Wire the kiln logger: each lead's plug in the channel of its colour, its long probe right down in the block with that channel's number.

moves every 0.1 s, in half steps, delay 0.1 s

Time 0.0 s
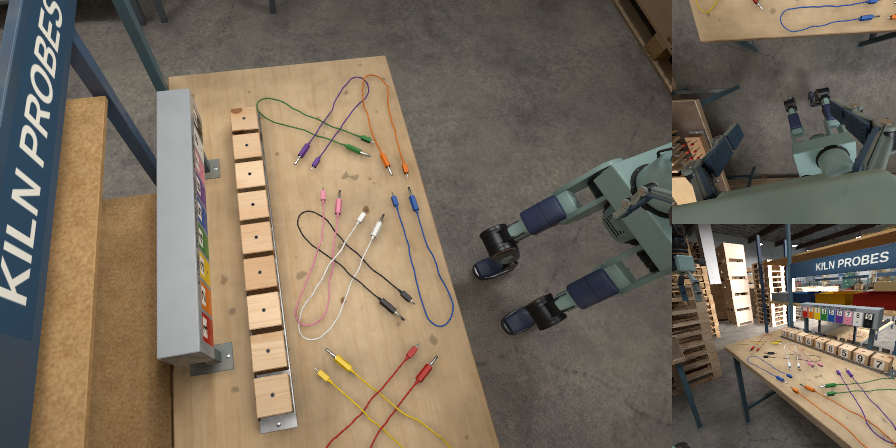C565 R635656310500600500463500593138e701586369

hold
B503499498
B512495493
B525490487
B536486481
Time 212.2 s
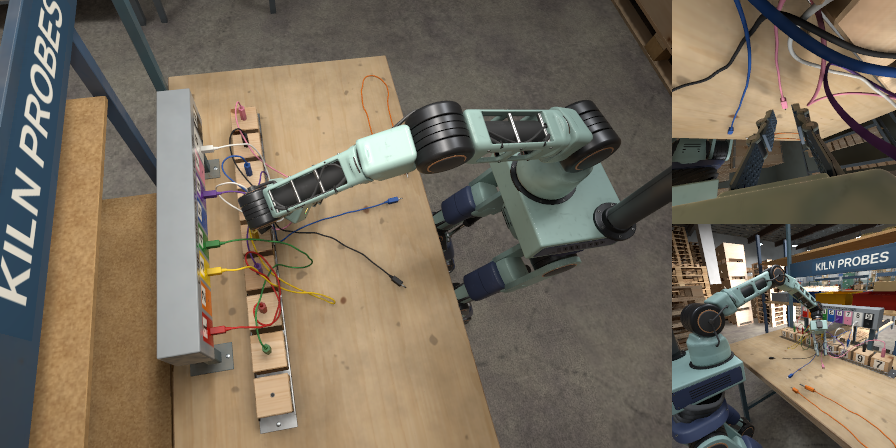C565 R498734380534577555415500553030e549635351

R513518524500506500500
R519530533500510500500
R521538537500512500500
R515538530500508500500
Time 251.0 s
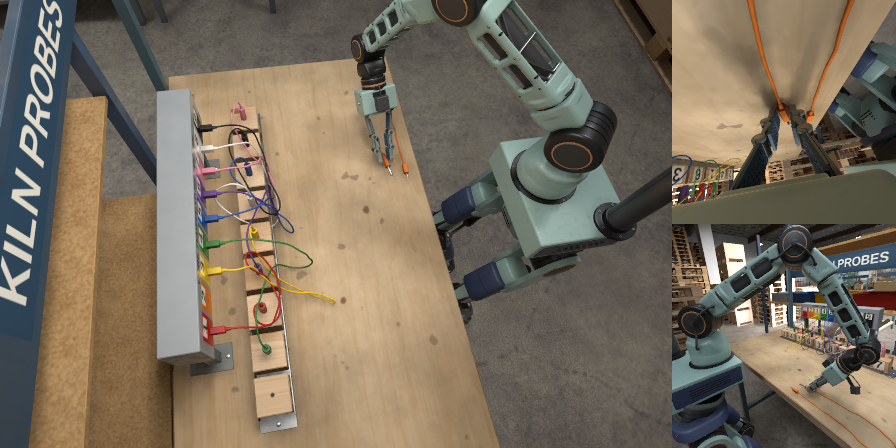C565 R546745418521577439594500533017e564622419

hold
hold
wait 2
R502490500
R502472500
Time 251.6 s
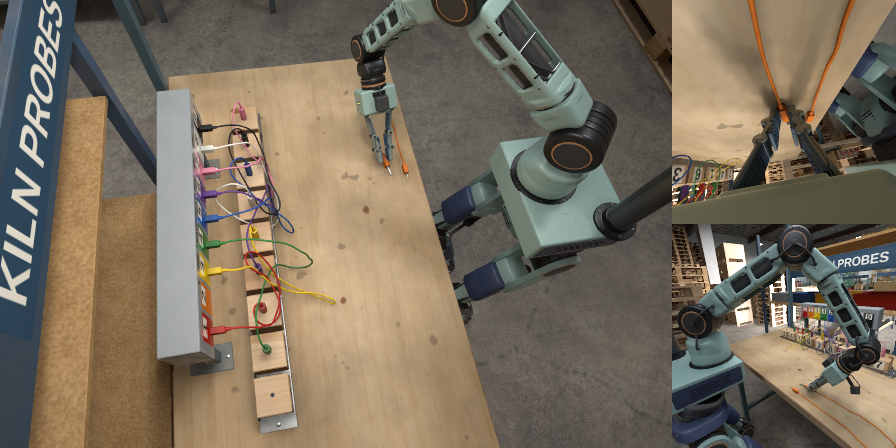C565 R546745418521577439594500533016e564622419

R500444500
R498424498
R496408486502496500500
R491404470508492502500
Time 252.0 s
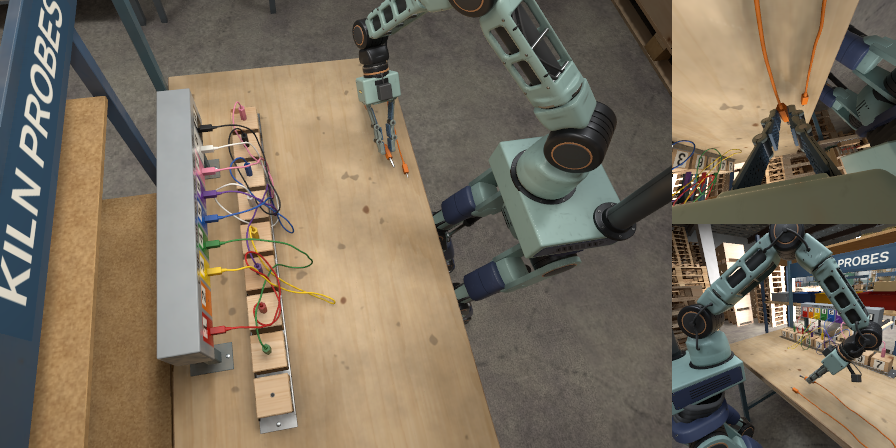C565 R546732417521577440594500533016e568614416

R480408445516484506500
R474418421522478509500
R469426401526472513500
R467432391526470515500
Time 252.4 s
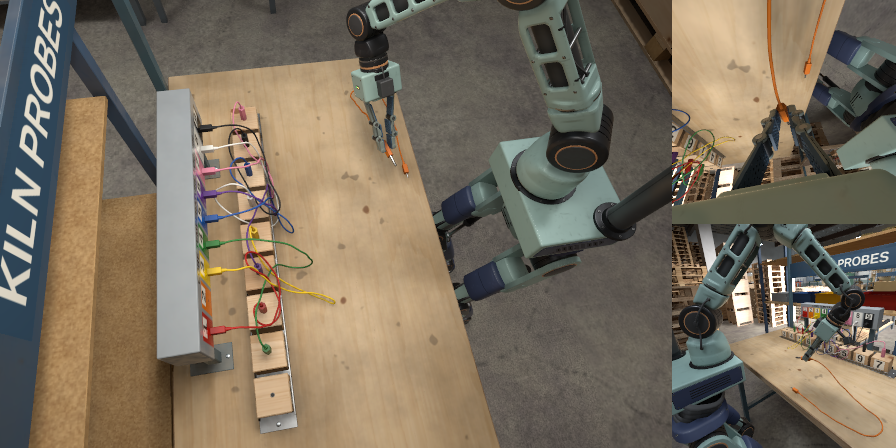C565 R542713403523586455589500546016e577597399

R465434387527470517500
R465436387527470519500
R464434385527468523500
R467434387525468523500
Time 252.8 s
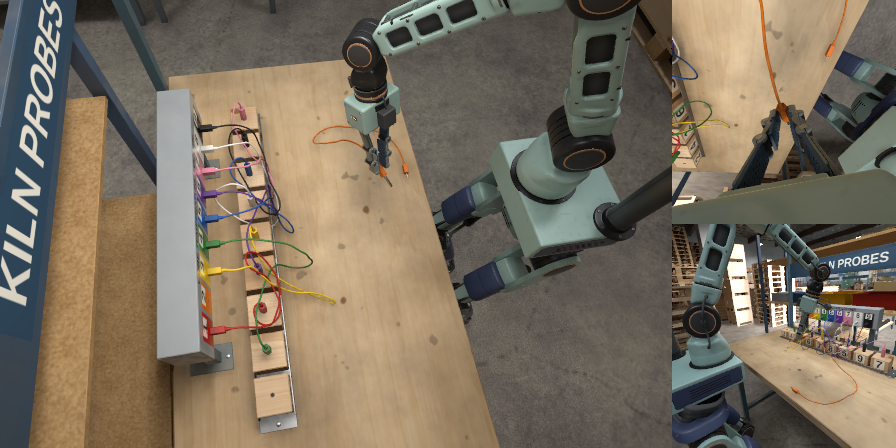C565 R535698378518596479576500565016e592585380

R467436387523470525500
R465438387521470527500
R466444385519470527500
R466454385517468529500
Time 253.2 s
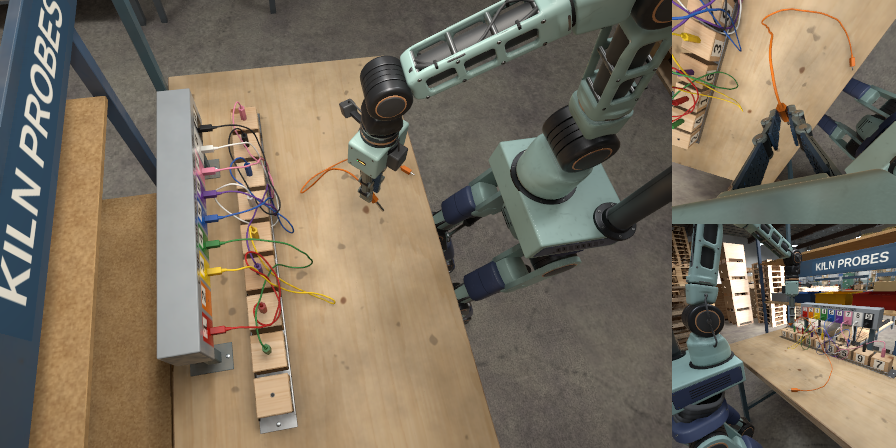C565 R527684354501600500559500581016e605580371

R466472383517468531500
R466490379515468532500
R464510377513468532500
R464520377511470534500
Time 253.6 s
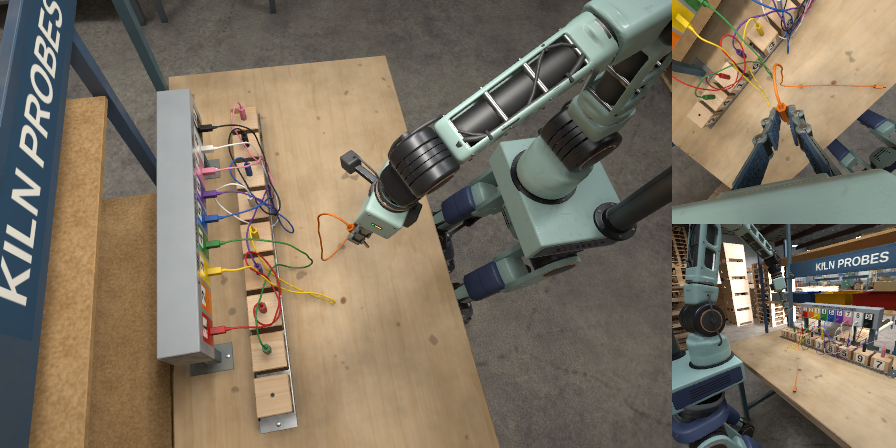C565 R521679331480598509540500592016e606580365

R464526377507468536500
R464526377505468536500
R464528377505468536500
R462530379503468536500
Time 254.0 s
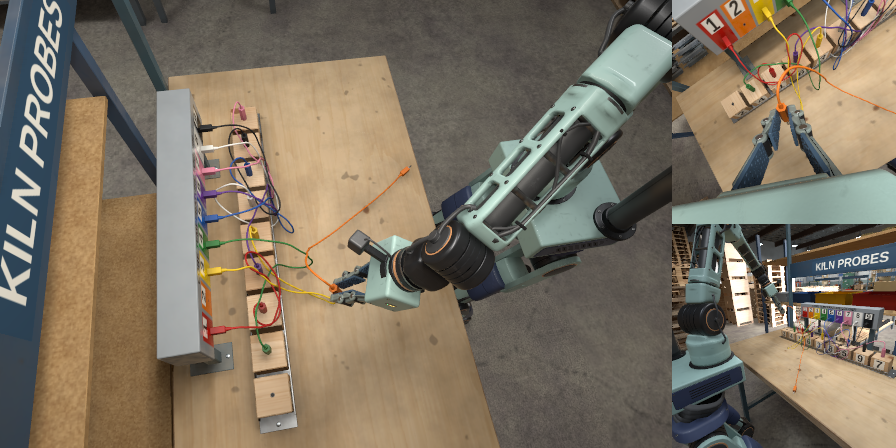C565 R512685300451587507515500599016e602584353

R460530383501468536500
R457528387499470534500
R445528402497474528500
R430530422497480522500e470550441
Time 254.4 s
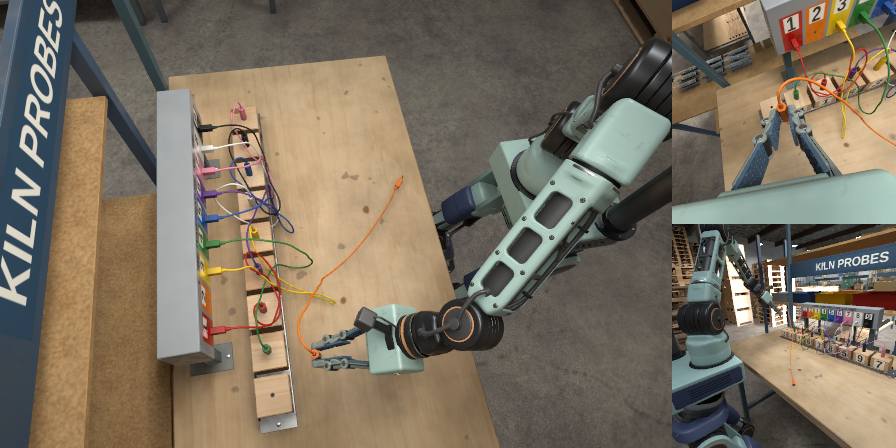C565 R504691274431572495492500600016e599591337

R418538450496488516500e458554451
R419546472498494510500e455554459
R436558490e461552463
R454566499
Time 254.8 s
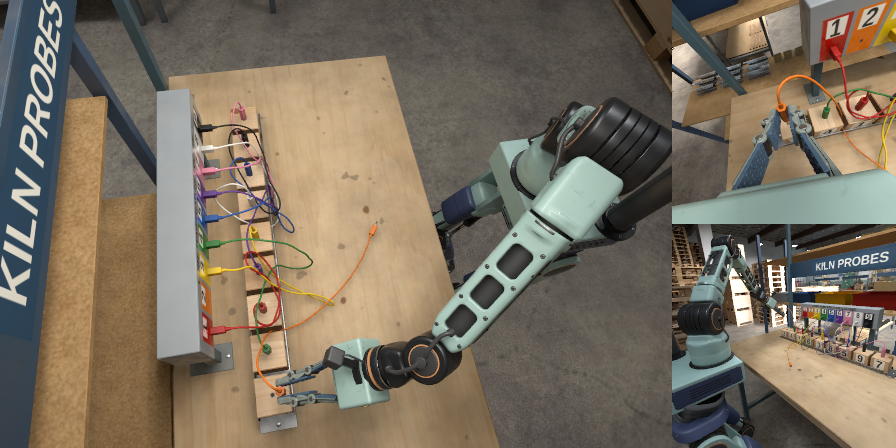C565 R488700263425565488484500599016e591603326

R474564505
R488556506500500500500
R496540506
R498524504
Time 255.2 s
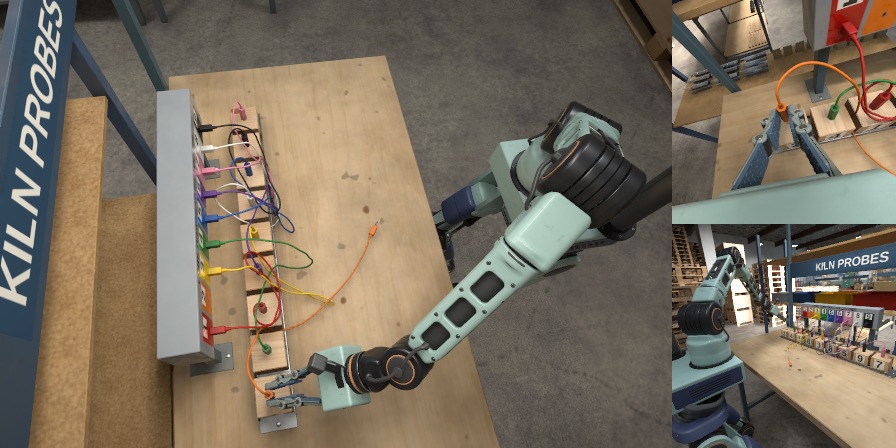C565 R484712263425564487484500599016e586612319

R500512502
hold
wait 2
R498500502
hold
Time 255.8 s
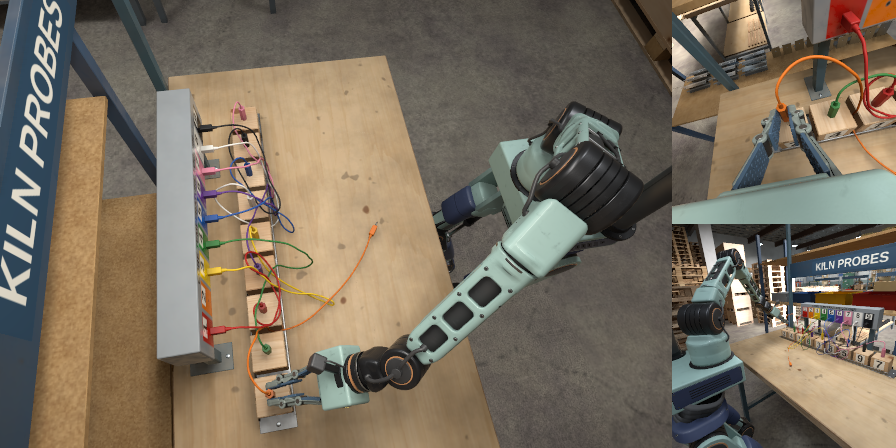C565 R484715263425564488484500599016e586614318

hold
hold
R500502500
R500504500
R498508502
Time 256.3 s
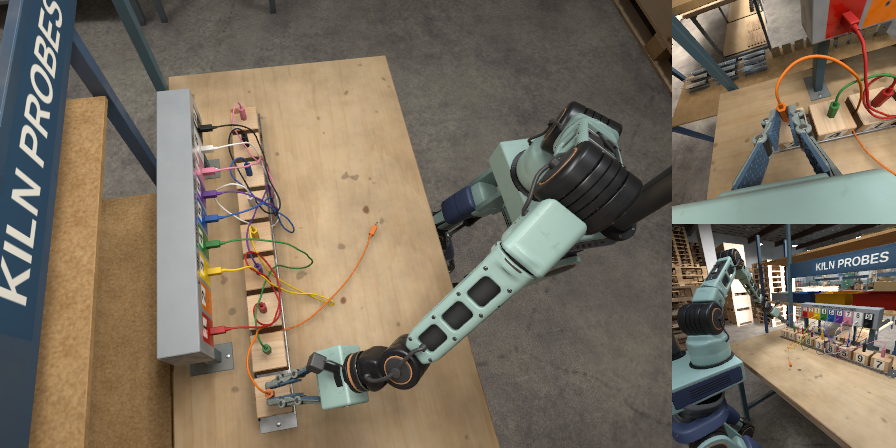C565 R484715263425564488484500599016e586614318

R498510502
R498514502
R500516500
R500514500
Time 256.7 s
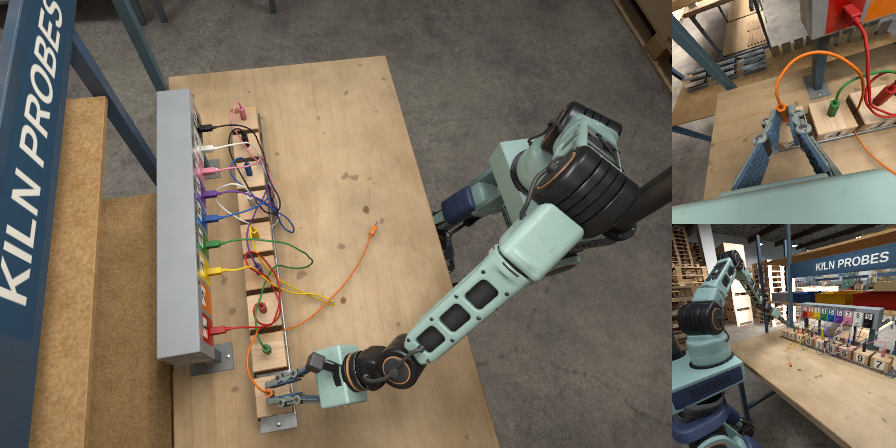C565 R483717264425564488484500599016e586615317

R500510500
hold
hold
hold
R500514500
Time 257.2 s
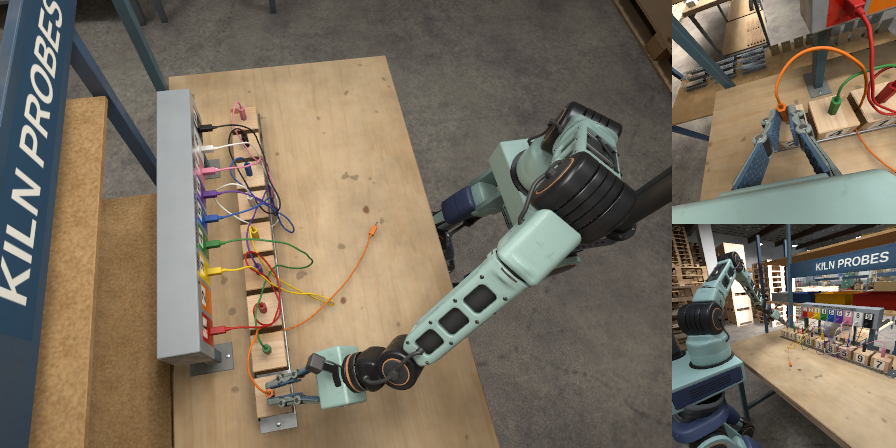C565 R483719264425564488484500599016e586617315

R498528500
R496542500
R496550500
R494550500
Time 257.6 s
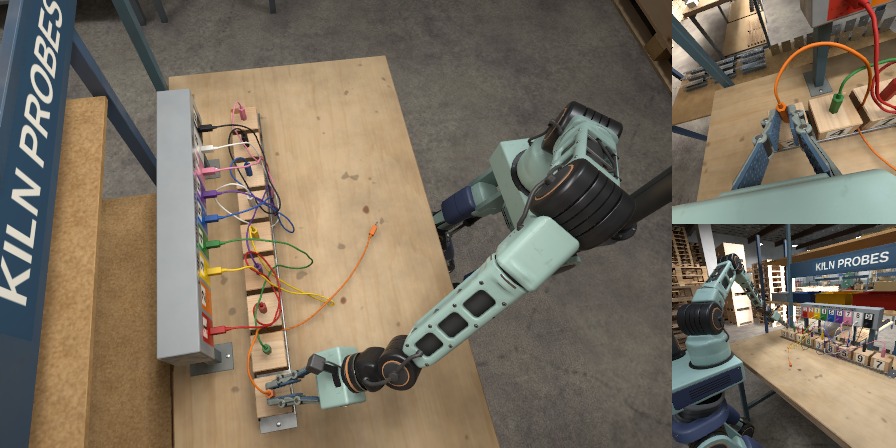C565 R483722263424563487484501599016e586619313

R496550500
R496532502
hold
hold
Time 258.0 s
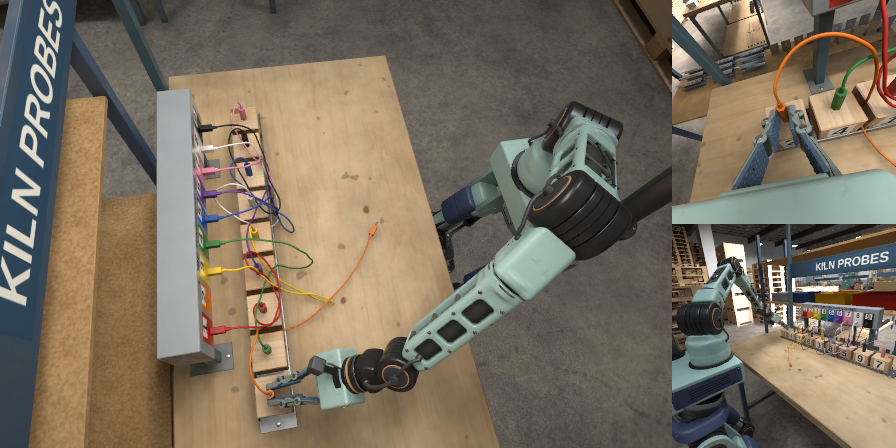C565 R483726263423563487484500599016e586622311

R500510502
R504496502
R504494504
hold
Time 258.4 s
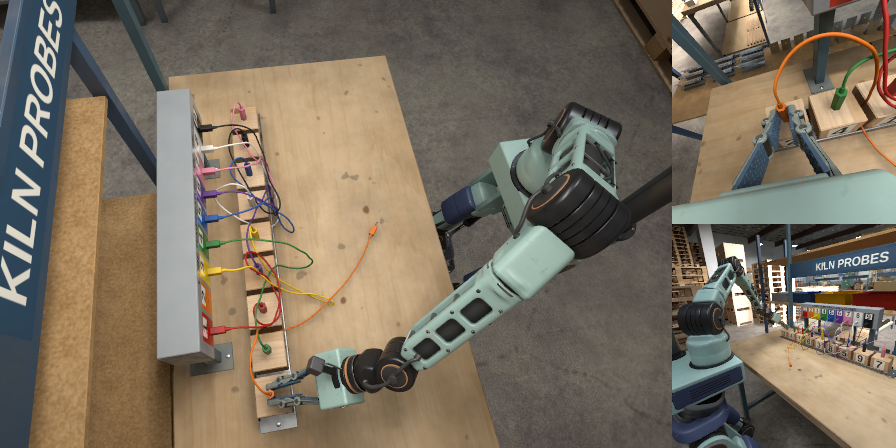C565 R483726263424564487484500599016e585621312

hold
hold
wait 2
R504494502502500500510
hold
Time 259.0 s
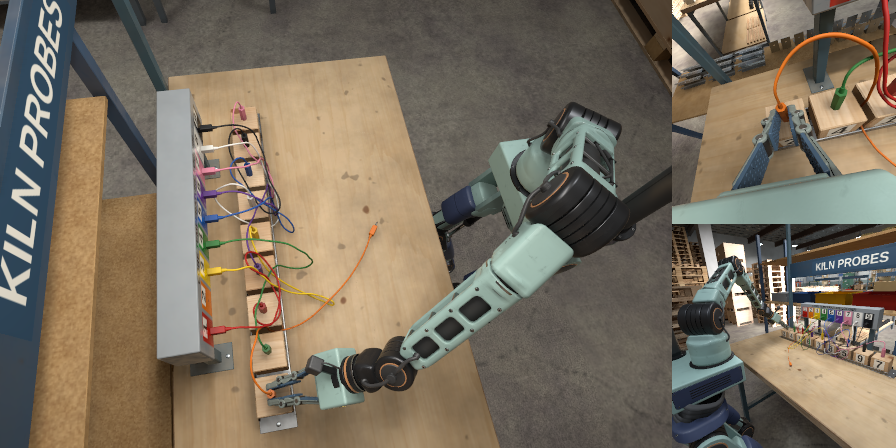C565 R483726263425564487484500599016e585620313

R510490504500500500511
R518488503
R530476505500500500503
R548460509
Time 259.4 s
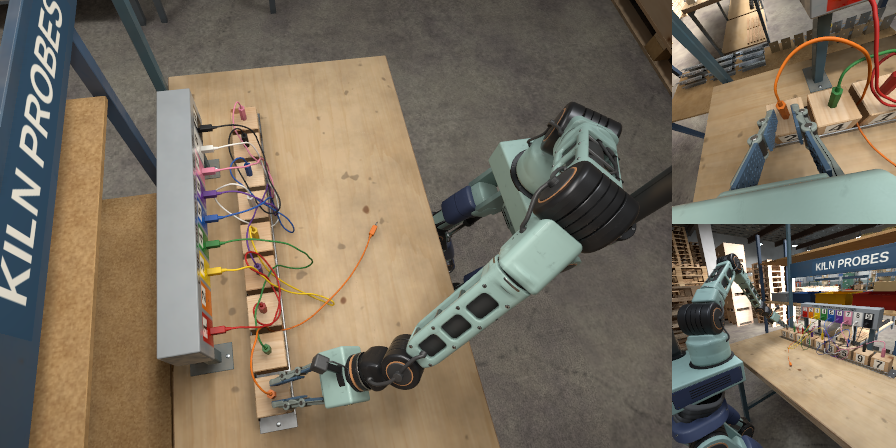C565 R486723264425564487483500599029e587618313

R562446510
R570434514502500498500
R573428526502498492500
R569428546503494482500
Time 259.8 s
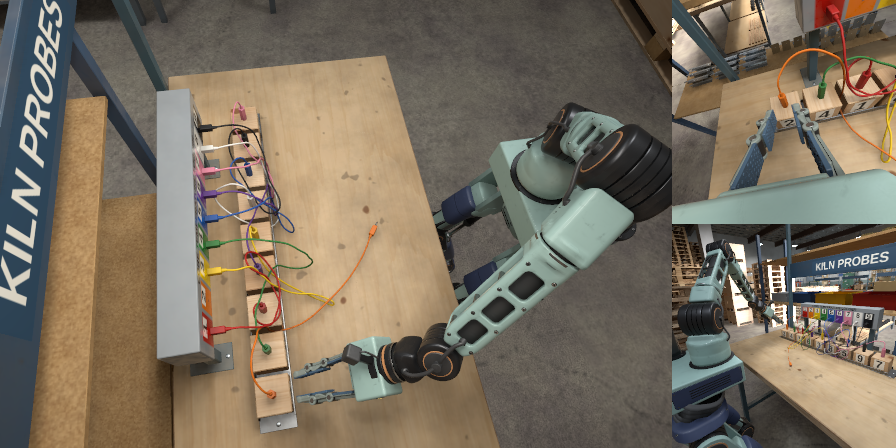C565 R500710267425565487483500599030e596606318

R556442564507490472500
R538462575509486466500
R528474579511484462500
R523480581511482460500
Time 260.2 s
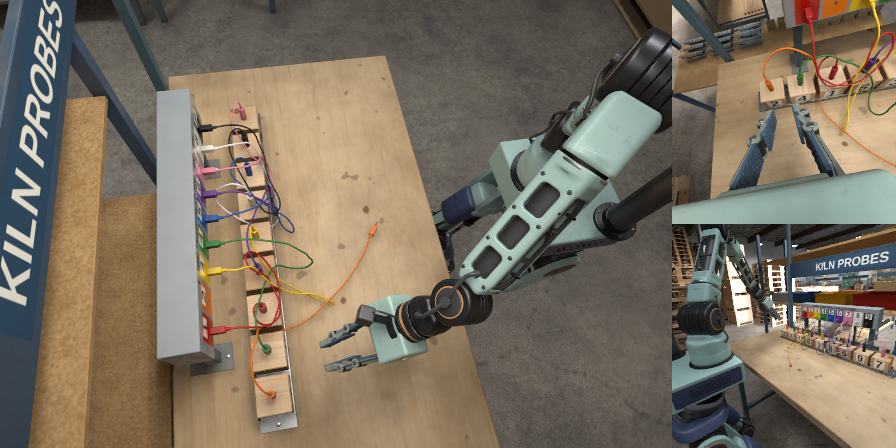C565 R510700279438577485476500597030e598591340

R521484581513482458500
R519488583515480458500
R521500591519478451500
R525514603524476445500
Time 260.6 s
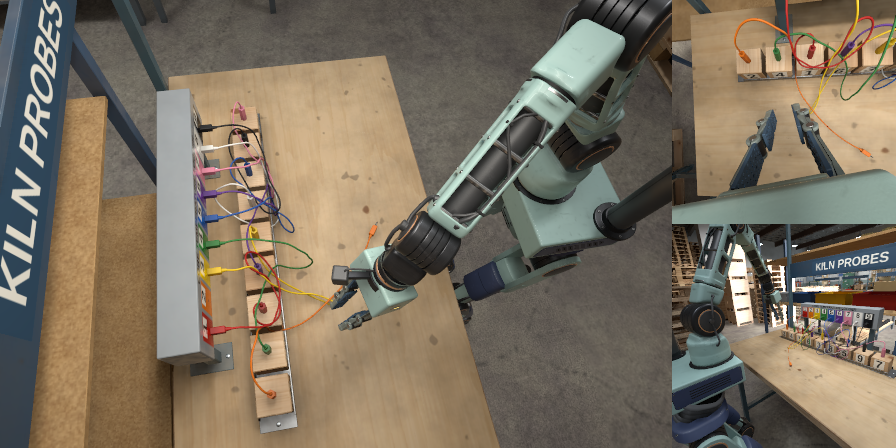C565 R515696297465593487463499593030e592587359

R525536607528474443500
R523556603530472443500
R523570599532474445500
R523578597536474449500
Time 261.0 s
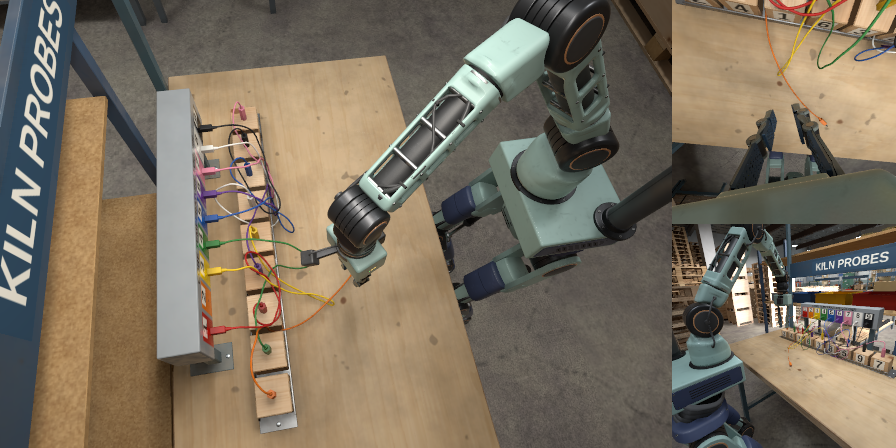C565 R521705322510599507444500583030e577594366

R525584593539474453500
R523584585537476459500e423596472
R518580573533480467500e437590474
R516574554525484475500
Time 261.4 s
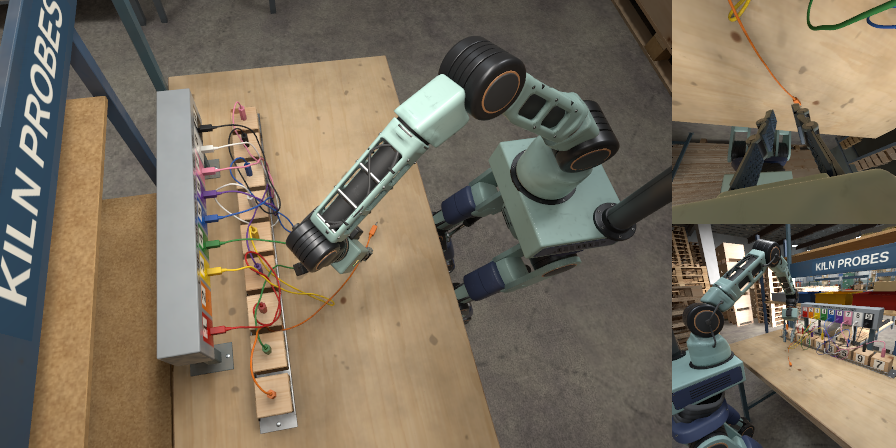C565 R525723341538585537429500571030e559613361

R509556532516490488500
R504540516508496496500
R502520504
R500508500500500500500
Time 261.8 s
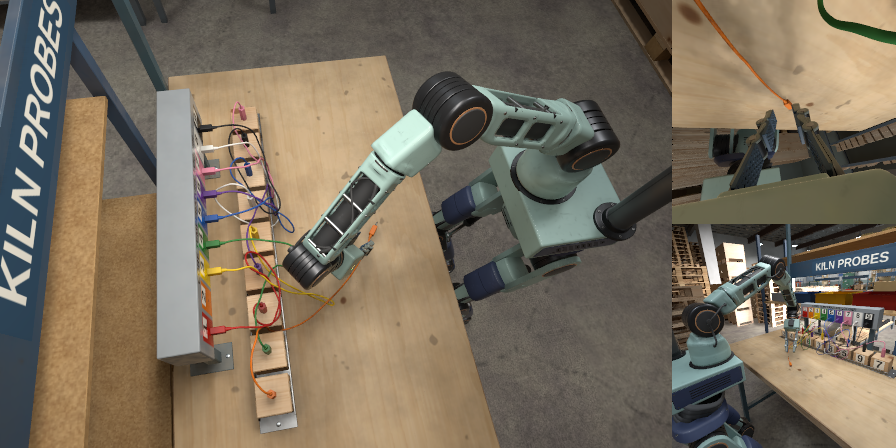C565 R527734347543577548425500567030e552626357

hold
hold
hold
R508498504500484500500
R516498508500470500500
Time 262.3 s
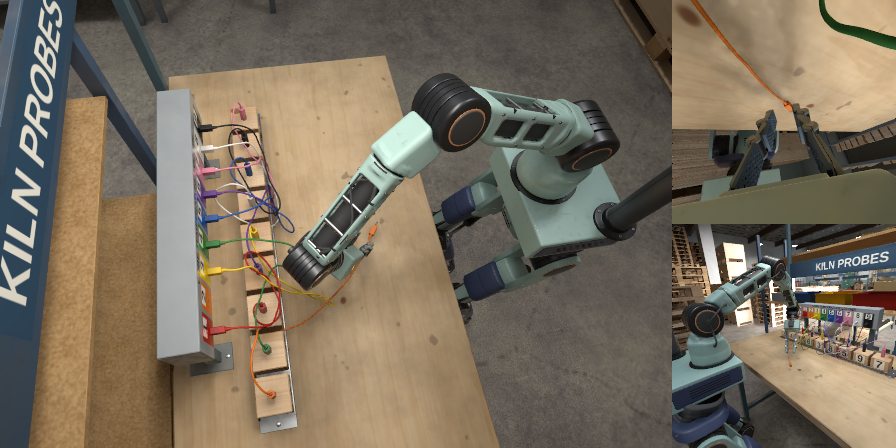C565 R527734347543577548425500566030e551626357

R518498505500466500500
R516500506500468500500
R510500504500478500500
R504500502
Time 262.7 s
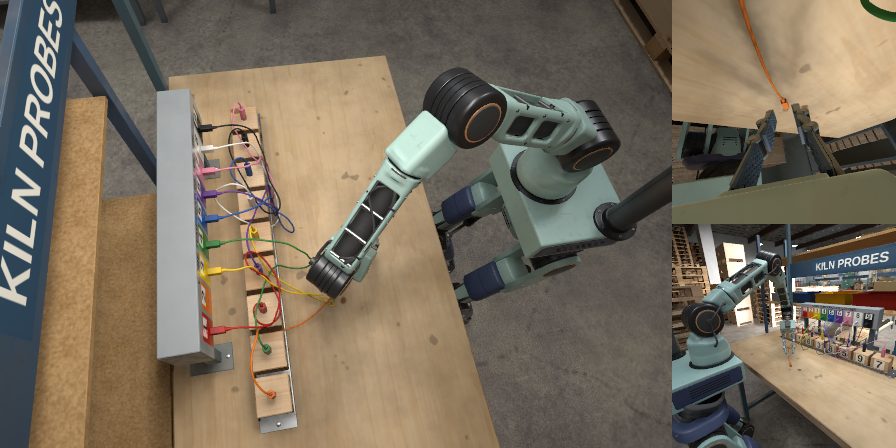C565 R531734349530577557412500547030e555621355

hold
hold
hold
R506508512
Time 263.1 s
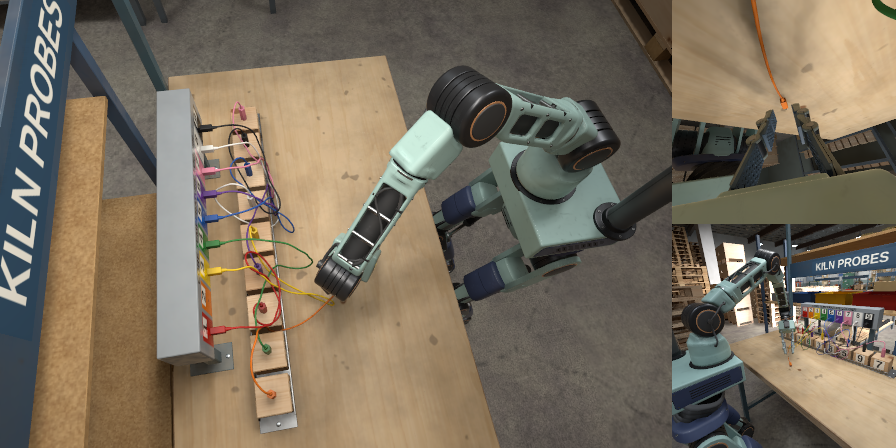C565 R531734349528577558410500544030e556620354

R513518526500502500500
R515528538
R517536541500502500500
R515538532
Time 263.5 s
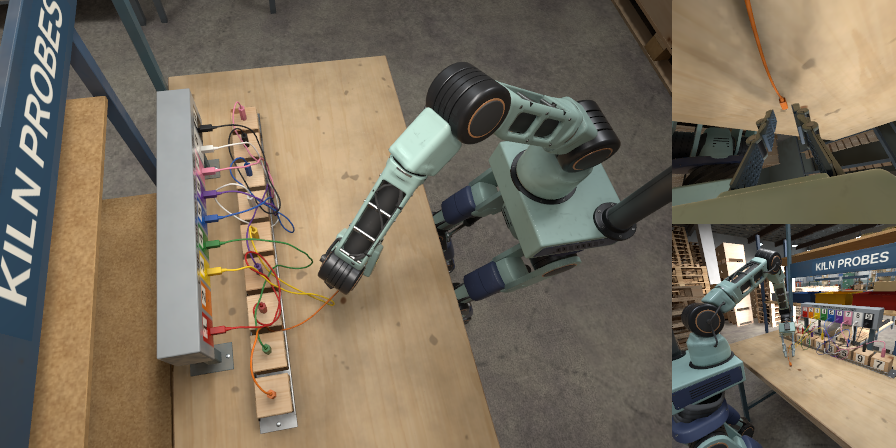C565 R533738354529577558410500545030e555620356

R508534516
R504524506
R502514502
R500506500
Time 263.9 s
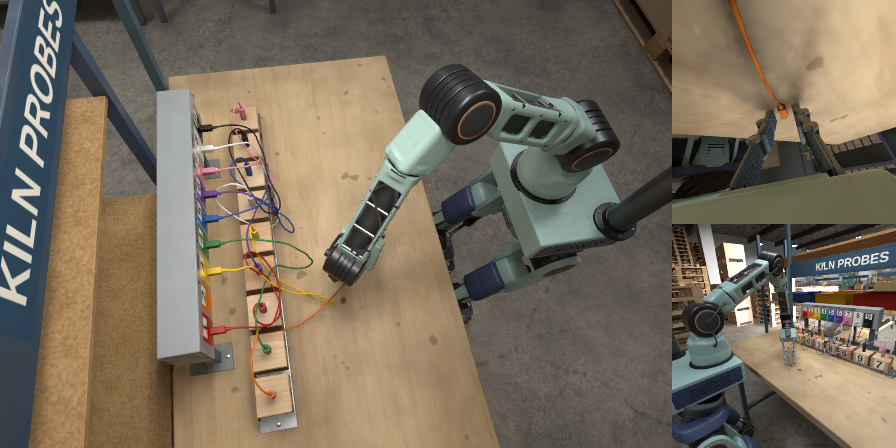C565 R535744359529576557411500545030e553622357

hold
hold
R500504500500500500490
R500504500500500500490
R500504500500500500490
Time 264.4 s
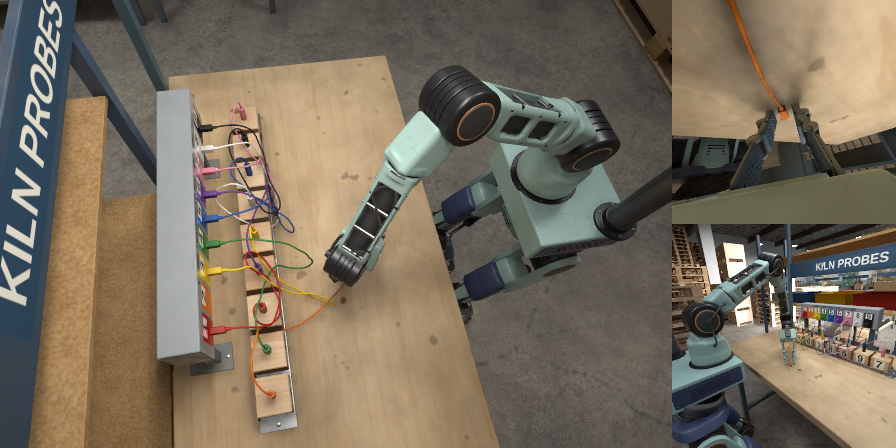C565 R536745359529576558411500545030e553623357

R500504500498500500478
hold
hold
R500502500
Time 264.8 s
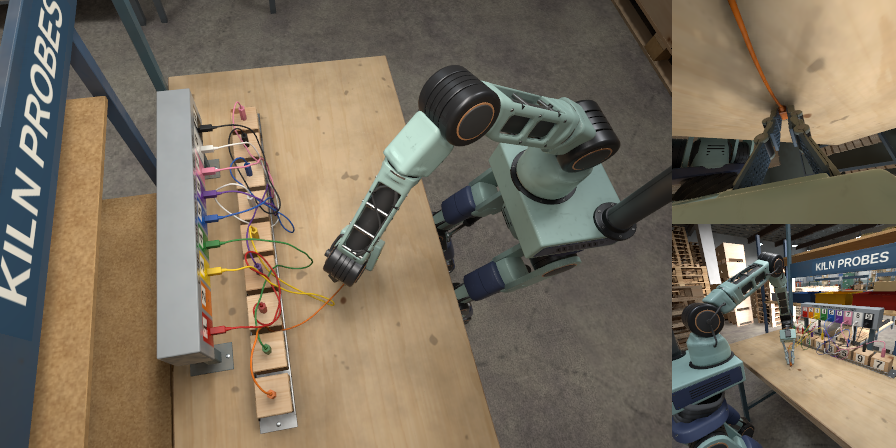C565 R536745359529576558411500545012e553623357

hold
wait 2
R500490500
R500472500
R500446498e518466513
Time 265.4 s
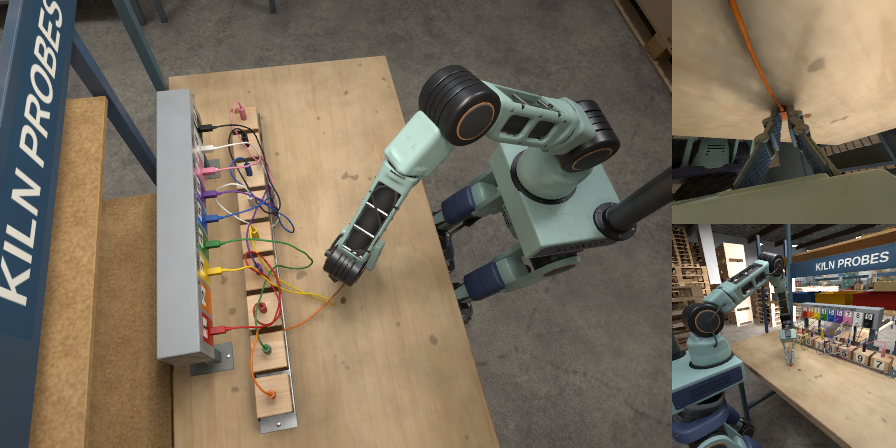C565 R536745359529577557411500545012e553622357

R498426496502496500500e526456515
R492408490502486500500
R485400482502474500500
R475398469502458500500
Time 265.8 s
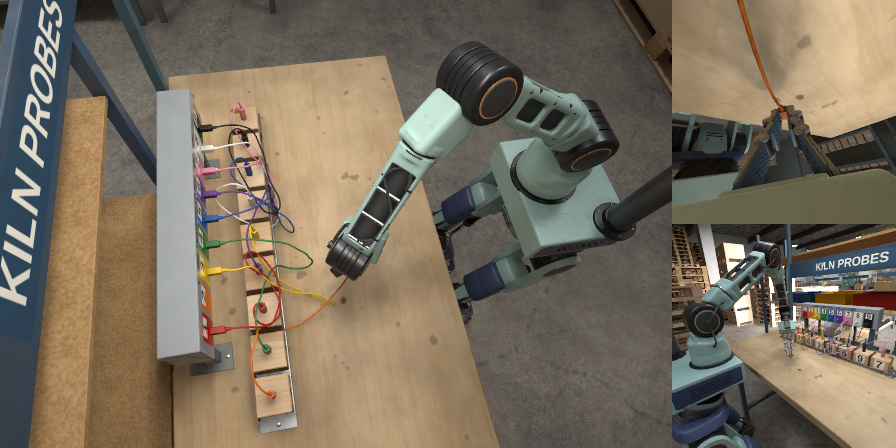C565 R535730358526577559409500541012e560612360

R467400457502442498500
R460404451502432498500
R456404449500426500500
R454404449500424500500
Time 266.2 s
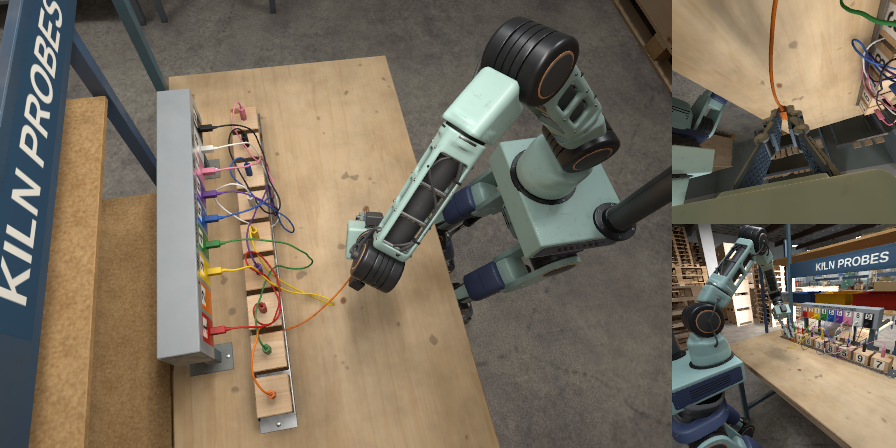C565 R528708349501577564400500501012e572600358

R454408449500424500500
R452416447500424500500
R450426446500422500500
R446454444500424502500
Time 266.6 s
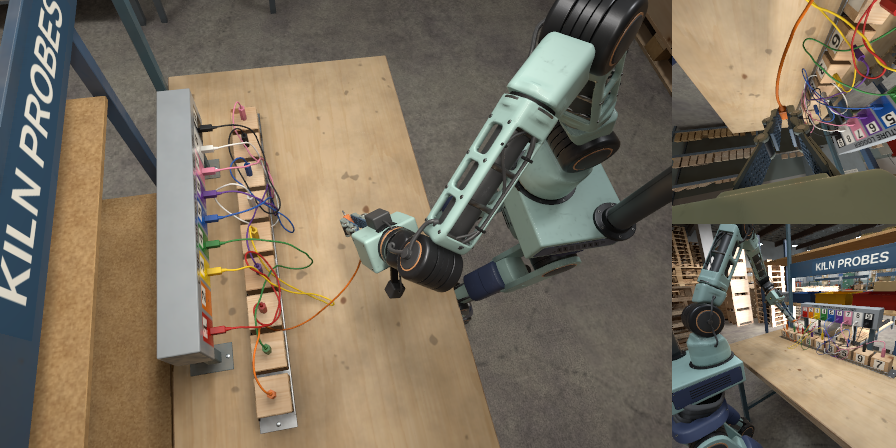C565 R518688338466577554416500446012e587589361

R440482438500424502500
R434510434500422500500e503496524
R430532430498424500500e481506525
R424542432498428500500
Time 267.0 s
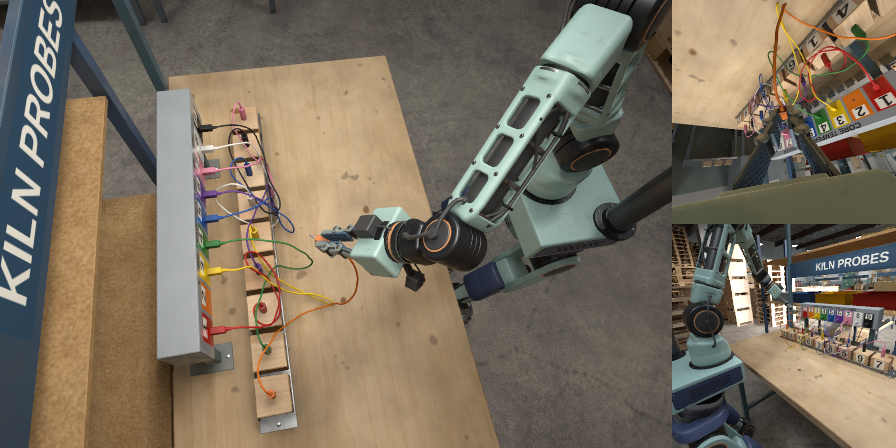C565 R505682324441576527459501409012e593585366

R420544436498432500500
R412544447498446500500
R403540459498462500500
R399534471498480500500
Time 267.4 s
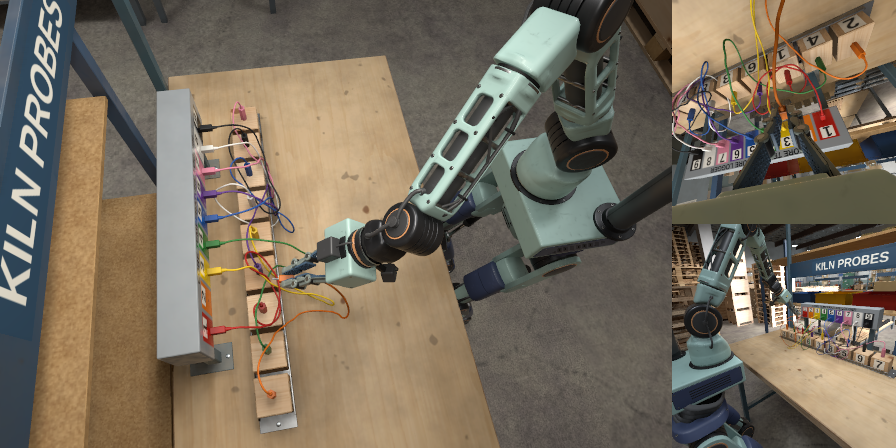C565 R488691311436577497506501400012e582591369

R403528481498492500500
R422518490
R440512494
R460506497
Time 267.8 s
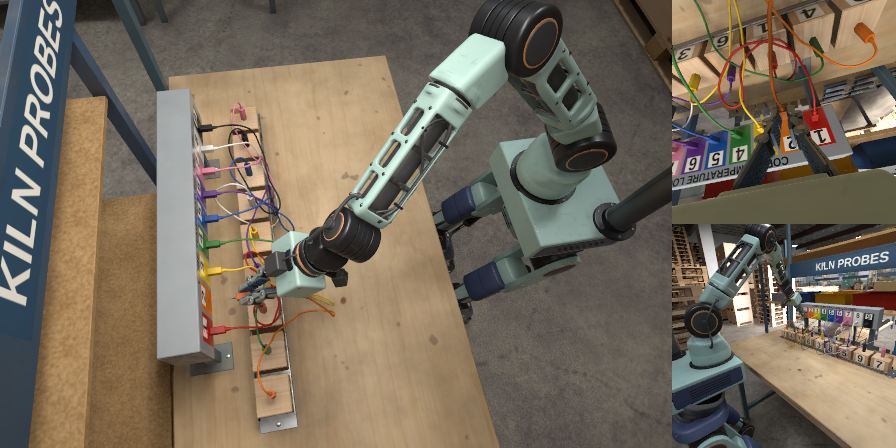C565 R470696306437577490516501401012e567603369

R476504499
hold
R498500500
hold
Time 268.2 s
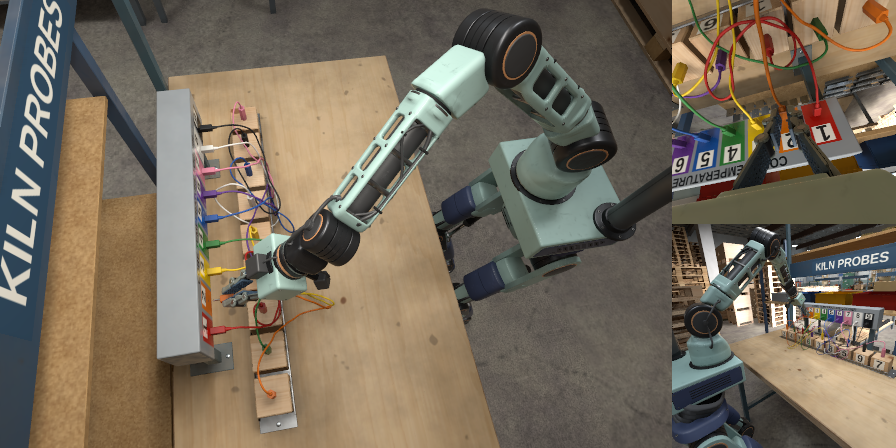C565 R462697305437577490516500401012e563606369

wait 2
R498502500
hold
R494500498
R492500498e492508504
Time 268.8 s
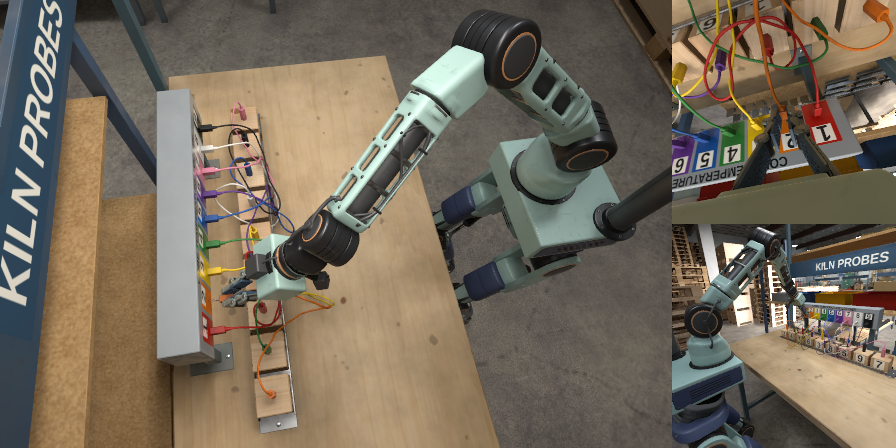C565 R462697305437577490516500401012e563607369

R490502498e490510504
R486502498
R488498496
R490500498
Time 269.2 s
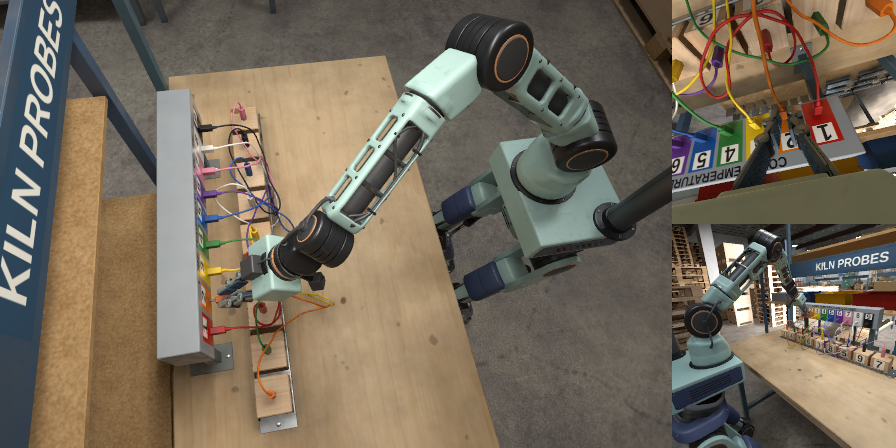C565 R460697304437577490516500401012e561609369

hold
hold
R480502497
R466504495
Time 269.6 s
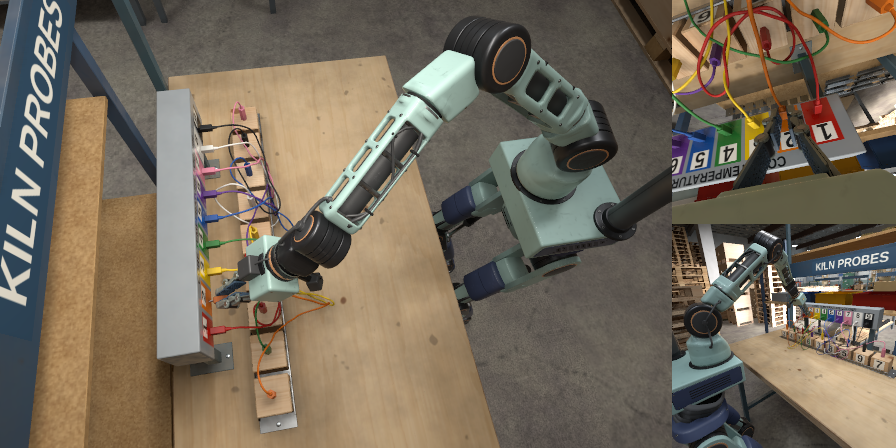C565 R459697304437577490516500401012e560609369

R468506495
R470508495
hold
hold
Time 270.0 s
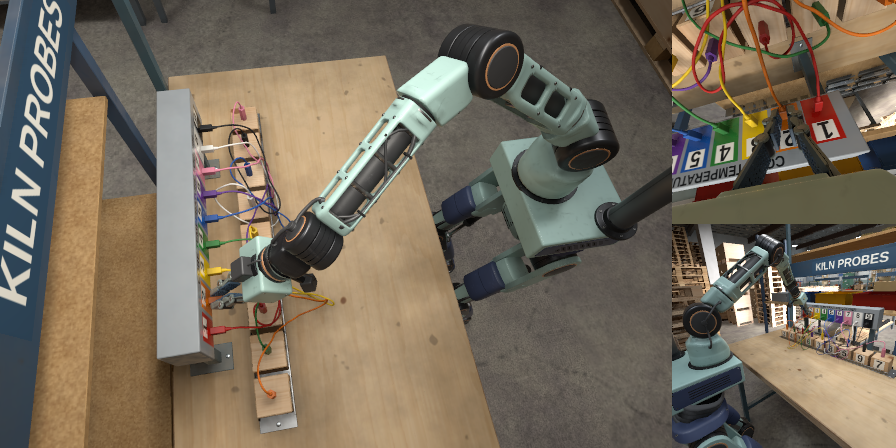C565 R457697304438578491516500401012e558613368

R490504498
R504500500
R506500502
hold
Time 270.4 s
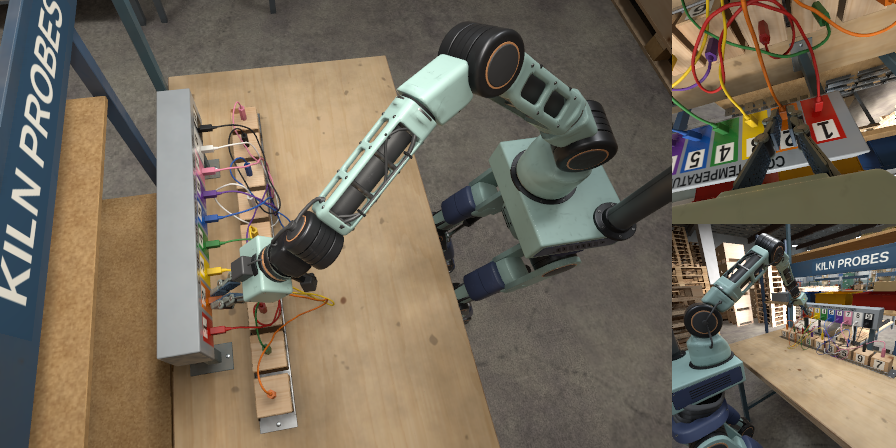C565 R457697304437577490516500401012e559611368

hold
hold
hold
R506498500500500500510
R506498500500500500504
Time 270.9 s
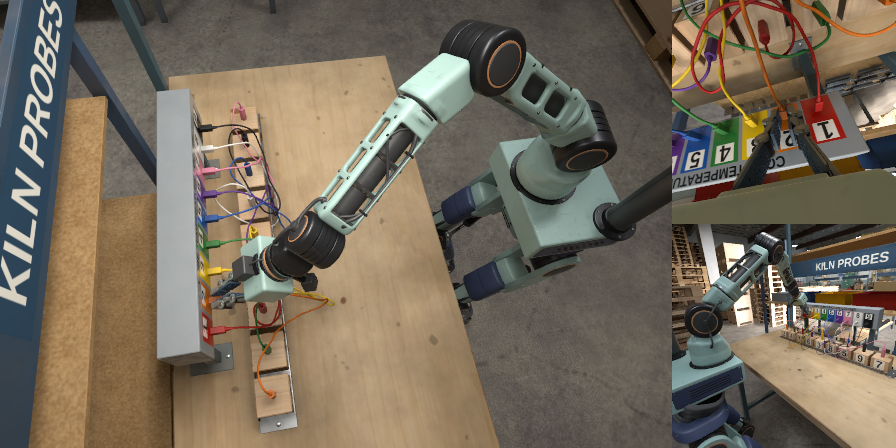C565 R457697304437577490516500401012e559610368

hold
hold
R502498500500500500511
R508488502
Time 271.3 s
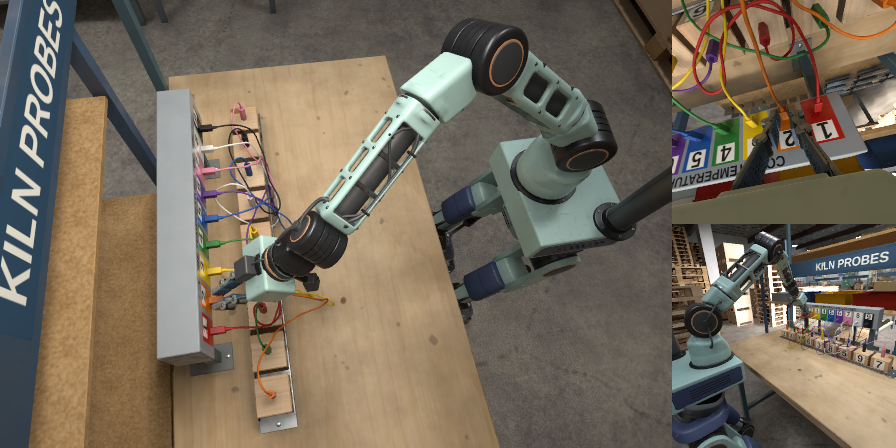C565 R458697304437577490516500401016e560610368

R520478503500500500513
R540470507
R558464512
R575462526
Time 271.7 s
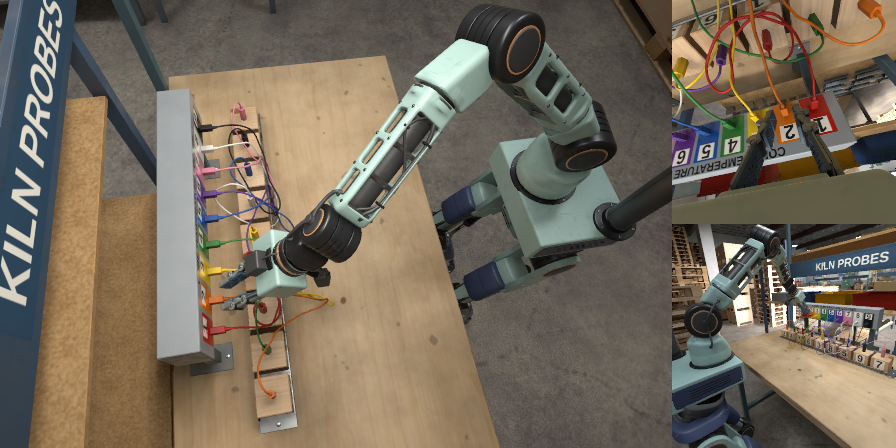C565 R464692305436576489516500401030e564605370

R585464539500500502500
R586470561e589434531
R584478579500500502500e597438533
R579482596500500504500e609444527
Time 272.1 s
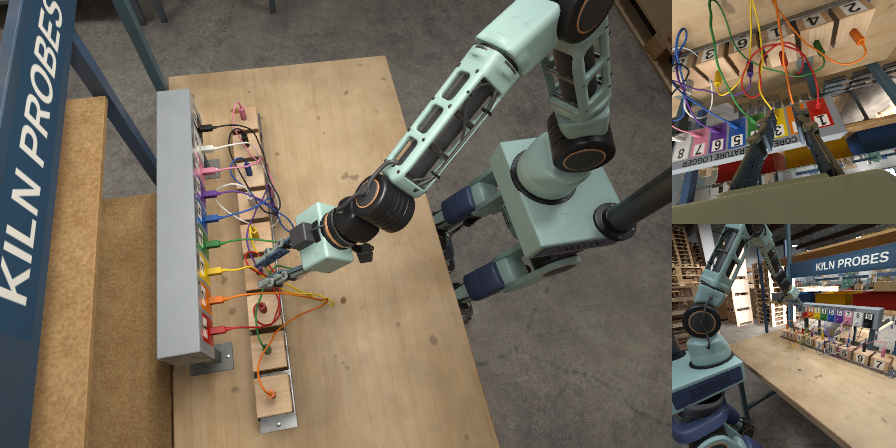C565 R482684316435575489516500401030e581591375

R573484600500500504500
R563488594500502504500
R552490580
R538494557500500500500
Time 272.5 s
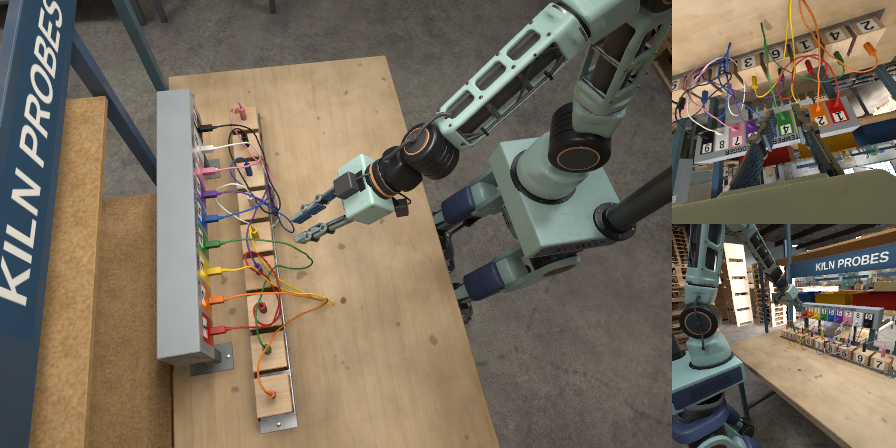C565 R497681336432572489516500401030e605580378

R523496535500500500500
R509500518
hold
hold
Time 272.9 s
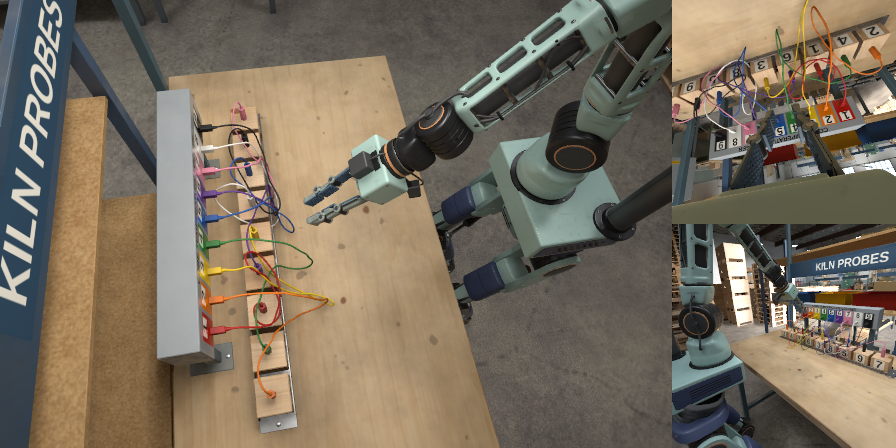C565 R501680343431572489516500401030e615578376

hold
R500500500
hold
hold
